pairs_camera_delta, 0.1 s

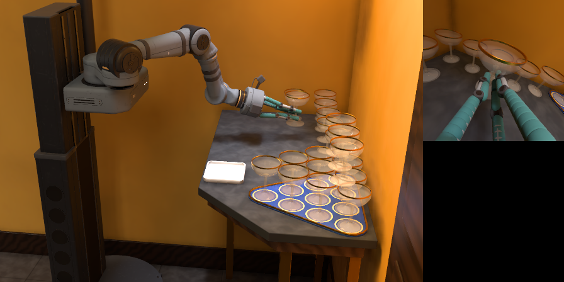R 305 -97 1968, 96 24 16, 28 -56 -78, 15. Base. Camera 801, 1 -91 -40

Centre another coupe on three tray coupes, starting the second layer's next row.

position x=-7 y=+5 z=-56 rotation rx=-0.4 ry=+2.9 rz=+0.9 grip=-5 | base forward=+0 left=+0 turn_left=+0.0
